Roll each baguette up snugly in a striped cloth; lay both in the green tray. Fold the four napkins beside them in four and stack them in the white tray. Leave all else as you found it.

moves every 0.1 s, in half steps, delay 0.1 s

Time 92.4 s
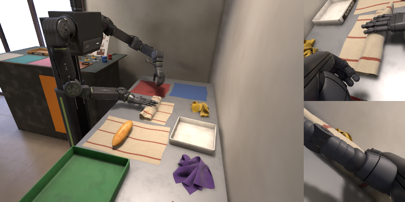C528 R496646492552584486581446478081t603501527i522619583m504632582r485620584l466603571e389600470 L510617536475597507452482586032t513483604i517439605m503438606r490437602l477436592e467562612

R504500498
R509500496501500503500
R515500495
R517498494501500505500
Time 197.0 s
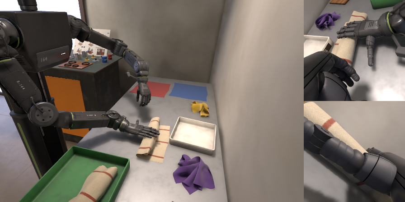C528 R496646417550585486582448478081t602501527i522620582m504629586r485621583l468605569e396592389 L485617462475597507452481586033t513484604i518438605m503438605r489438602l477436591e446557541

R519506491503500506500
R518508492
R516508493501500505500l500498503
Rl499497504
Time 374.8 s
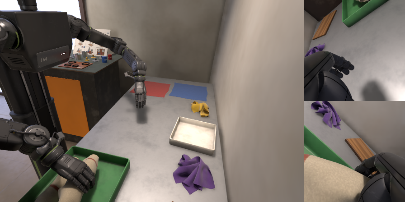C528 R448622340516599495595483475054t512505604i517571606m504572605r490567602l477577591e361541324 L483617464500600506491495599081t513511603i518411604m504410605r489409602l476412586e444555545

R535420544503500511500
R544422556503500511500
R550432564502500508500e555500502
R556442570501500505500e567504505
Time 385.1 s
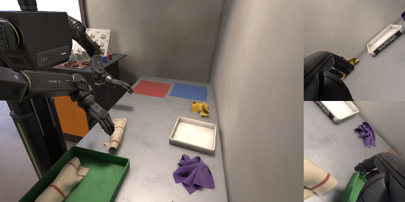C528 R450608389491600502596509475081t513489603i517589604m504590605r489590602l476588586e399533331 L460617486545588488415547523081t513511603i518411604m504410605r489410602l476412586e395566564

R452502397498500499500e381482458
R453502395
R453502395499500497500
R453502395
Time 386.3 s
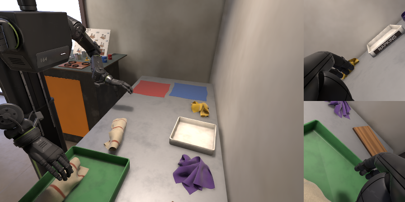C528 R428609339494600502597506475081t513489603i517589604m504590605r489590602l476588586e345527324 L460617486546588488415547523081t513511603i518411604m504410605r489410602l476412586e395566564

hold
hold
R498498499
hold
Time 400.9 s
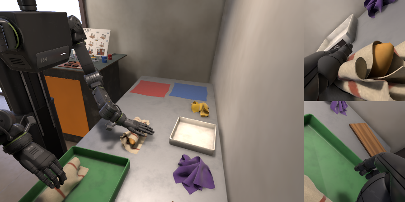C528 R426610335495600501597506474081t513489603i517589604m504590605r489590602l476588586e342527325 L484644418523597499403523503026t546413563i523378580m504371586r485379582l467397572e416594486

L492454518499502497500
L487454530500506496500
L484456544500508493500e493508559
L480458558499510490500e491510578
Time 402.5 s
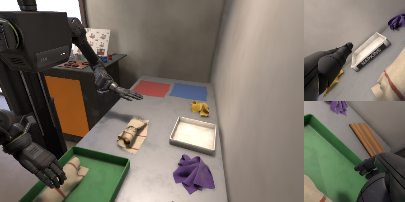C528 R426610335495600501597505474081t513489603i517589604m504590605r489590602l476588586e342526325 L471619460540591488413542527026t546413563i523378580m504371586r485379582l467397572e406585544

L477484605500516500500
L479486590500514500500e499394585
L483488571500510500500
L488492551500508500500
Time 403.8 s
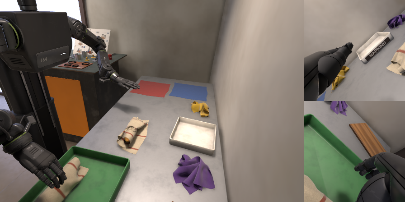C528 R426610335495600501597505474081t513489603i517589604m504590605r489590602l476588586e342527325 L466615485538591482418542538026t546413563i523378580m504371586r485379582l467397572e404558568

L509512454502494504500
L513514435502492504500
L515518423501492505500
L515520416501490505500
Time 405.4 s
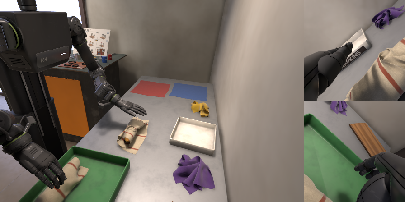C528 R426610335495600501597505474081t513489603i517589604m504590605r489590602l476588586e342527325 L476629435529595493407530522026t546413563i523378580m504371586r485379582l467397572e413595514

L506538466
L505542475
L502544480
L502544485
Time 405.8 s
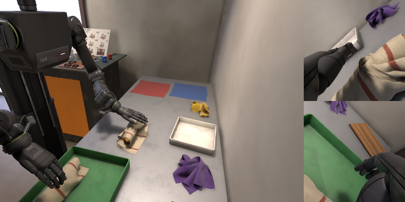C528 R426610335495600501597505474081t513489603i517589604m504590605r489590602l476588586e342526325 L477635428528596494406529520026t546413563i523378580m504371586r485379582l467397572e414596506

L501544487
L502540489
L500534493
L499526497
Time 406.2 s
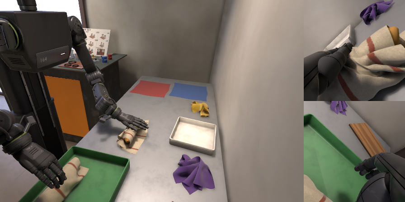C528 R426610335495600501597505474081t513489603i517589604m504590605r489590602l476588586e342526325 L478642425528596494406529520026t547413563i523378580m504371586r485379582l467397572e413596501

L498520499
L499516502t499500500
Lt499500501
L500512504t499500502
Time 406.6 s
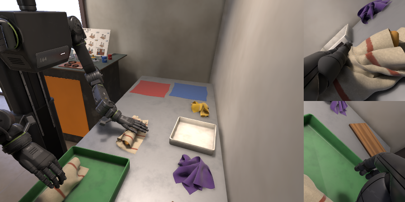C528 R425610335495600501597505474081t513489603i517589604m504590605r489590602l476588586e342526325 L478645424528596493406529520025t546412561i523378580m504371586r485379582l467397572e413597500

L500512504
Lt500501503
hold
Lt500502503
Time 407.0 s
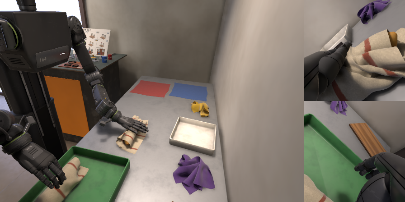C528 R425610335495600501597505474081t513489603i517589604m504590605r489590602l476588586e342526325 L478645423528596493406529520024t547412561i523378580m504371586r485379582l467397572e413597500

Lt498502504
Lt500502504
hold
L494510506t501503504
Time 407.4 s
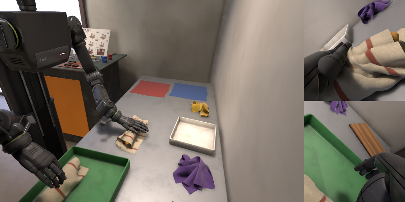C528 R425609335495600501597505474081t513489603i517589604m504590605r489590602l476588586e342526325 L478645423529596493406529520024t545412561i523378580m504371586r485379582l467397572e413597500

L491508507503500499500
L485506510502500497500t500503504
L481502509503500495500
L476500509501500494500t501502503e489502510
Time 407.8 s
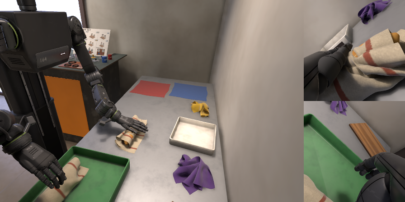C528 R426610335495600501597505474081t513489603i517589604m504590605r489590602l476588586e342526325 L477645424529595492407530520026t546413563i523378580m504371586r485379582l467397572e412597501

L474500508501500494500t500501503e489502510
L474502508501500494500t500501502
L474502508501500494500t501501501
L473502510500500496500
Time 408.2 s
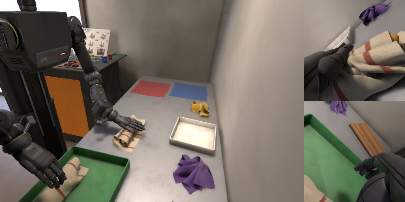C528 R426610335495600501597505474081t513489603i517589604m504590605r489590602l476588586e342526325 L473645425532594493408533520026t546413564i523378580m504371586r485379582l467397572e410597503

L474500508499500495500t503502501
L474500508500500496500
L477500507500500496500t502501500
L484500507500500496500
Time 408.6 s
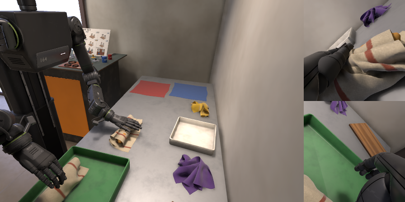C528 R426610335495600501597505474081t513489603i517589604m504590605r489590602l476588586e342526325 L469644426535593492409536519027t547414564i523378580m504371586r485379582l467397572e407598504

Lt501500500
L495500504
hold
Lt499500500
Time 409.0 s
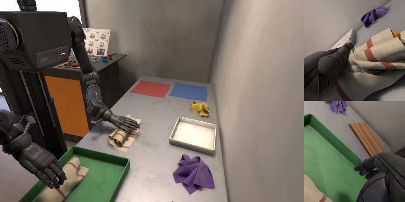C528 R426610335495600501597505474081t513489603i517589604m504590605r489590602l476588586e342526325 L468644426537593492409538519027t548414563i523378580m504371586r485379582l467397572e405598505

Lt499499500
hold
L499500502
L496500502
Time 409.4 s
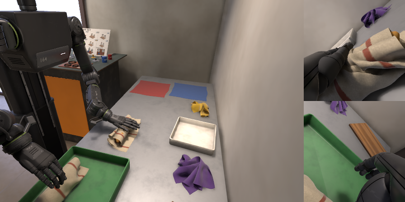C528 R426610335495600501597505474081t513489603i517589604m504590605r489590602l476588586e342526325 L467644426537593492409538519026t547413563i523378580m504371586r485379582l467397572e405598505

L491502504499500497500
L484502504
L478502506499500495500
L475502506
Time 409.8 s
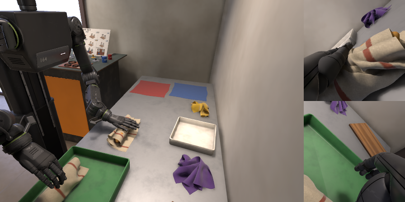C528 R426610335495600501597505474081t513489603i517589604m504590605r489590602l476588586e342526325 L466645426537592492410538519026t547413562i523378580m504371586r485379582l467397572e405598506

L473502507499500495500
L474500508499500495500
L474500508499500495500
L474500508499500495500
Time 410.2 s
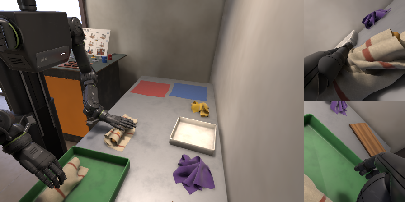C528 R426610335495600501597505474081t513489603i517589604m504590605r489590602l476588586e342526325 L463645427540591491411541519026t547413562i523378580m504371586r485379582l467397572e402599507

L474500508500500496500
L475500506500500496500
L477502507500500496500
L483502506
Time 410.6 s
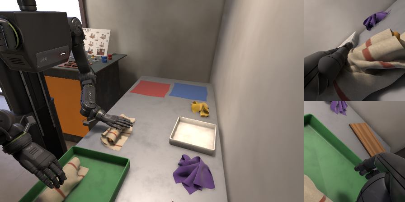C528 R426610335495600501597505474081t513489603i517589604m504590605r489590602l476588586e342526325 L459644428542590491412543518026t547413562i523378580m504371586r485379582l467397572e399599508

L488500505499500497500e501500505
hold
hold
hold
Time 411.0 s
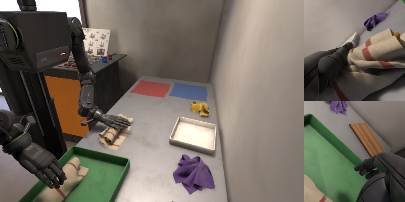C528 R426610335495600501597505474081t513489603i517589604m504590605r489590602l476588586e342526325 L456644428544589491412545518026t547413562i523378580m504371586r485379582l467397572e398599509

hold
L494502503
L488504505499500497500
L480504507500500496500
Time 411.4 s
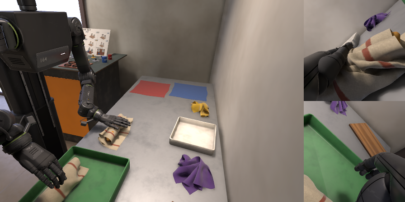C528 R426610335495600501597505474081t513489603i517589604m504590605r489590602l476588586e342526325 L456645428544589491413545518026t547413562i523378580m504371586r485379582l467397572e398599509

L477504507499500495500
L474504508
L474504508500500496500
L474504508500500496500
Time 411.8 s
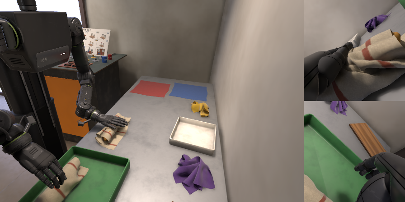C528 R426610335495600501597505474081t513489603i517589604m504590605r489590602l476588586e342526325 L453645429546588490414547518025t547412562i523378580m504371586r485379582l467397572e396599510

L474504508500500496500
L474502508500500496500
L473502507
L474502508500500496500
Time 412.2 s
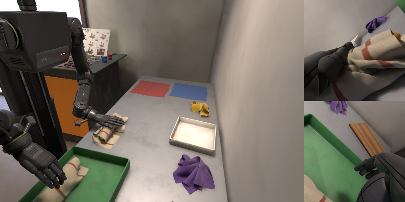C528 R426610335495600501597505474081t513489603i517589604m504590605r489590602l476588586e342526325 L449645430548587490415549518025t546412562i523378580m504371586r485379582l467397572e394599511

L479504508
hold
L492504505
hold
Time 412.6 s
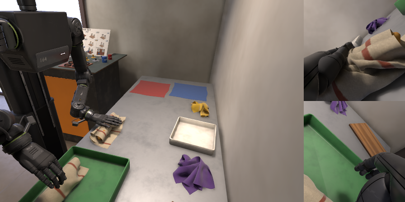C528 R426610335495600501597505474081t513489603i517589604m504590605r489590602l476588586e342526325 L446645431549586490415550518025t546412562i523378580m504371586r485379582l467397572e392599512

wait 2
L499498502
L499494502
L499488502t500501502
L499480502
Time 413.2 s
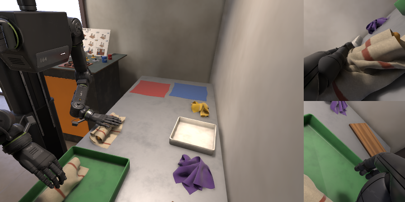C528 R426610335495600501597505474081t513489603i517589604m504590605r489590602l476588586e342526325 L445644431549587490415550518025t546413562i523378580m504371586r485379582l467397572e391599512

L500472504500502500500
L501464505t500500499
L504460509501506503500t501500499
L509458512502510504500t500499499
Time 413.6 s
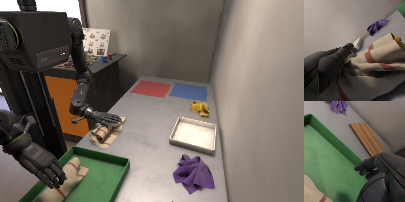C528 R426610335495600501597505474081t513489603i517589604m504590605r489590602l476588586e342526325 L445641431549587490415550518026t546413564i523378580m504371586r485379582l467397572e391599514

L516460521506518506500e530488543
L521462527507524509500
L529464533509532512500t501500500
L533466538510536515500t501500500
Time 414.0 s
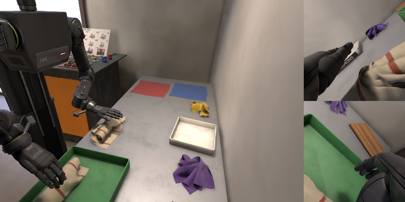C528 R426610335495600501597505474081t513489603i517589604m504590605r489590602l476588586e342526325 L448634433545588488416547527026t547413563i523378580m504371586r485379582l467397572e395597520

L534466541510540515500
L536466542510542515500t501500500
L536464542511542516500t499500500
L536466542511542516500
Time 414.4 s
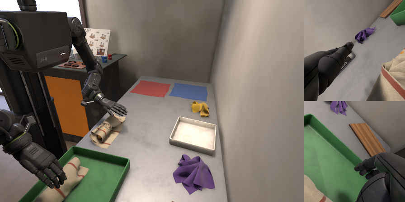C528 R426610335495600501597505474081t513489603i517589604m504590605r489590602l476588586e342526325 L453629440534593485420537548026t548413563i523378580m504371586r485379582l467397572e406591533

L536466542511542516500t498499500
L536466542511542516500
L536466542511540516500
L534468541511538516500t501500500
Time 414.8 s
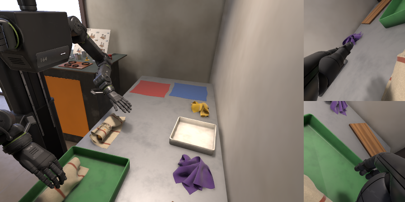C528 R426610335495600501597505474081t513489603i517589604m504590605r489590602l476588586e342526325 L459623446522596485432526568026t547413563i523378580m504371586r485379582l467397572e420579543

L530472536508532514500
L526476531506528513500
L519482523504520509500
L513488517503514506500t499499500
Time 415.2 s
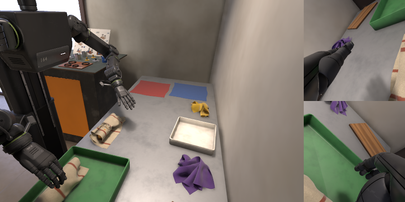C528 R426610335495600501597505474081t513489603i517589604m504590605r489590602l476588586e342526325 L463619452511599487446517582026t548413562i523378580m504371586r485379582l467397572e430567550

L507492509
L501496505
hold
hold
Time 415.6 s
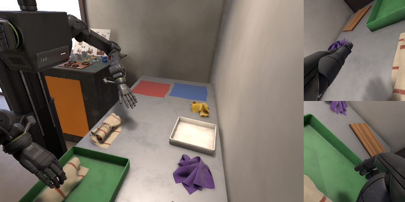C528 R426610335495600501597505474081t513489603i517589604m504590605r489590602l476588586e342526325 L465617454507599488450514586025t547413562i523378580m504371586r485379582l467397572e433562551

hold
Lt503502501i500501502
Lt515515509i498508509m500505505r500501502
Lt518539524i497518516m500516512r501506507l501502503
Lt501562536i496525519m500528516r503518515l504506507
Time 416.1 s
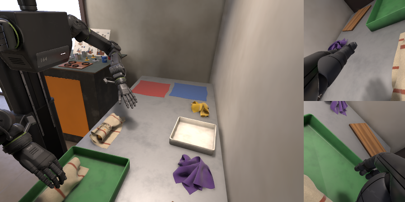C528 R426610335495600501597505474081t513489603i517589604m504590605r489590602l476588586e342526325 L465617454507599488450514586030t556421568i521383586m504375589r485379583l467397572e433562551

Lt465575533i497524515m500530513r504526517l507511511
Lt453560519m500518507r503518511l508512510
Lt461535504m500511502r501512505
Lt481516498r500507502l503505503
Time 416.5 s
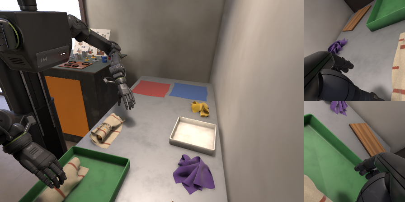C528 R426610335495600501597505474081t513489603i517589604m504590605r489590602l476588586e342526325 L465617454507599488450514586080t526500606i518409604m504406605r489404600l475409583e433562551

Lt492507498
L498500499500502500500t496494500i500506501m500507500r500508501l501505503
L497502494502508501500t498488500i500511501m500512500r500512500l501508505
L496506484503516499500t499488500i500513500m500513500r500512500l501508504
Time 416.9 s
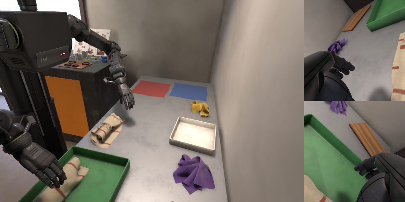C528 R426610335495600501597505474081t513489603i517589604m504590605r489590602l476588586e342526325 L465617454507599488451514586078t513505605i518415605m504414605r489413602l476414587e433562551

L493510473504524500500t500493500i500508500m500508501
L490512462504532500500t500495500r500508500l500507502
L487514455506538501500t500497500i500503500m500502500r500502500
L487516451506542501500i500502500m500501500r500504500e553490450
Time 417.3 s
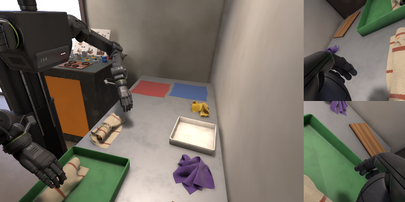C528 R426610335495600501597505474081t513489603i517589604m504590605r489590602l476588586e342526325 L464619449505599489464512592057t513494604i518425605m504424606r489426602l477424591e437562547

L487518448506544501500t500493500i500505500m500502500r500502500
L487518448506546501500t500499500i500501500m499500500
L487516448508546502500t500495500i500503500m500502500
L487516448508546502500t500503500i500499500m500503500
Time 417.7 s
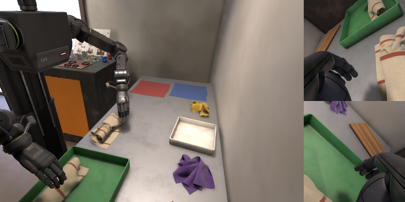C528 R426610335495600501597505474081t513489603i517589604m504590605r489590602l476588586e342526325 L462623440502600493488508599051t513490604i518429605m503425605r489428602l477426591e445561538

L487518448506544501500
L486522452506540501500
L488526461504534500500
L488534472504526500500
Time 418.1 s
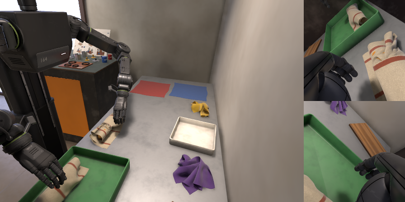C528 R426610335495600501597505474081t513489603i517589604m504590605r489590602l476588586e342526325 L460626432500600497513503599052t512493604i518428605m504428605r489428602l477426591e452560527

L490540485
L491548495500508500500
L493552500
L492550502
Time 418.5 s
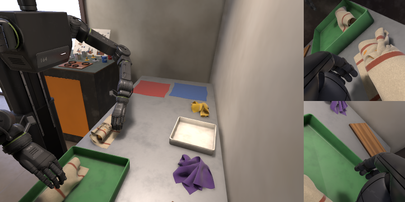C528 R426610335495600501597505474081t513489603i517589604m504590605r489590602l476588586e342526325 L459633429499600498523502597052t512493604i518428605m504428605r489428602l477426591e453563520

L494544503
L495536504
L498528503
L496518502
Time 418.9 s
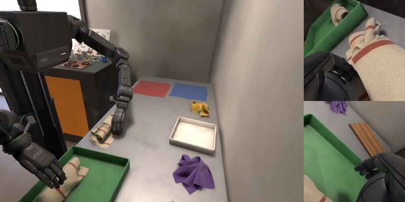C528 R426610335495600501597505474081t513489603i517589604m504590605r489590602l476588586e342526325 L458641429499600498523502597052t512493604i518428605m504428605r489428602l477426591e451567518

L499512502
hold
hold
hold
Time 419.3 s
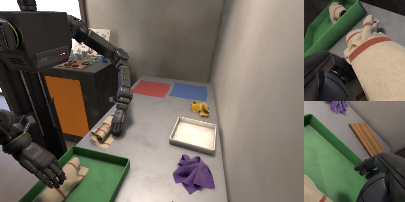C528 R425610335495600501597505474081t513489603i517589604m504590605r489590602l476588586e342526325 L458642428499600498523502597053t512494604i518428605m504429605r489428602l477426591e451568517

Lt500496500i500503500m500503500r500503500l500504500
L498506503t500494500i500505500m500505500r500505500l500507500
Li500505500m500505500r500505500l500506500
Li500505500m500505500r500505500l500506500
Lt500494500i500505500m500505500r500505500l500507500
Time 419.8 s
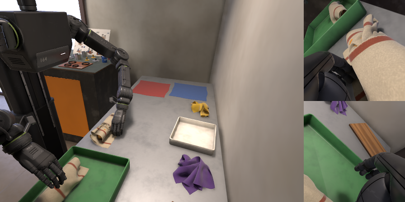C528 R426610335495600501597505474081t513489603i517589604m504590605r489590602l476588586e342526325 L458642429499600498523502597047t512492604i518433605m504433605r489432602l477432591e451568517

Li500505500m500505500r500505500l500506500
Li500505500m500505500r500505500l500506500
Lt501494500i500505500m500505500r500505500l500506500
Li500505500m500505500r500505500l500505500
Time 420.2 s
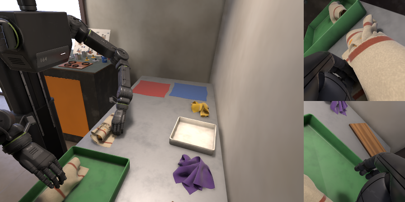C528 R426610335495600501597505474081t513489603i517589604m504590605r489590602l476588586e342526325 L458642428500600498523502597039t512490604i518439605m504439605r489438602l476440591e451568517

Lt501494500i500505500m500505500r500505500l501505500
Lt500494500i500505500m500505500r500505500l501505500
Lt500494500i500505500m500505500r500505500l500505500
Li500505500m500505500r500505500l500504500
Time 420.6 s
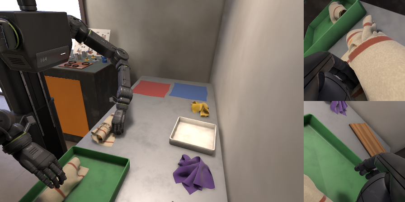C528 R426610335495600501597505474081t513489603i517589604m504590605r489590602l476588586e342526325 L458642428499600498523502597029t512487604i518445605m504445605r489445602l477447591e451568517

Lt501494500i500505500m500505500r500505500l500504500
Li500505500m500505500r500505500l500504500
Lt501494500i500505500m500505500r500505500l500504500
L498506503500500500500t500495500i500505500m500505500r500505500l500505500
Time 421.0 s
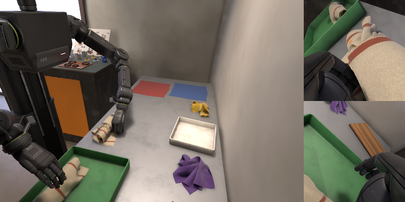C528 R426610335495600501597505474081t513489603i517589604m504590605r489590602l476588586e342526325 L458642428499600498523502597019t512482604i518451605m504452605r489451602l477452592e451568517

Lt500495500i500506500m500505500r500505500l500505500
Lt500495500i500505499m500505500r500505500l500505500
Lt500494500i500506498m500505500r500505500
Lm500504500r500505500
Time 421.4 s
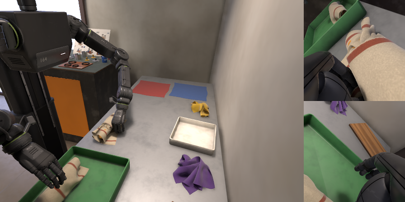C528 R426610335495600501597505474081t513489603i517589604m504590605r489590602l476588586e342526325 L458642428499600498523502597007t512477604i518458605m504458605r489457602l476458592e451568517

Lt500495500
Lt500494500i500501500
Lt500494500
Lt501495499i500499500
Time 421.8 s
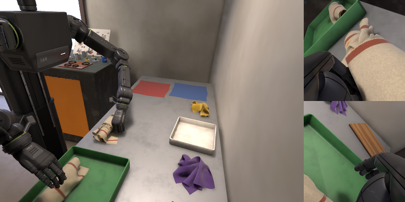C528 R426610335495600501597505474081t513489603i517589604m504590605r489590602l476588586e342526325 L458642429500600498523502597001t512474605i518460604m504462605r489462602l476460592e451568517

Lt502486496i499505498m500504498
Lt503478492i498510496m500506497
Lt503476490i498512495m501507497
Lt504476490
